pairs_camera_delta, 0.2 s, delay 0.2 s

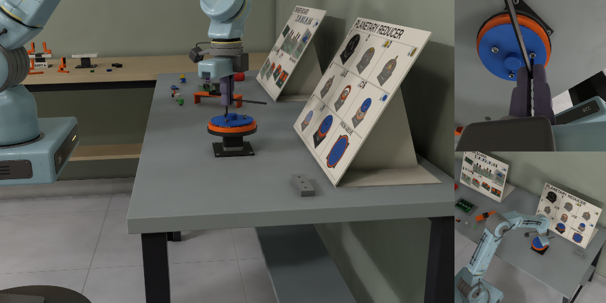R 1 -110 1146, 2 96 29, -52 26 -81, 3. Camera 349, -2 -96 -29

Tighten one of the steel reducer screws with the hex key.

position x=-2 y=-3 z=+1 rotation rx=-1.4 ry=-48.9 rz=-15.3 grip=-3
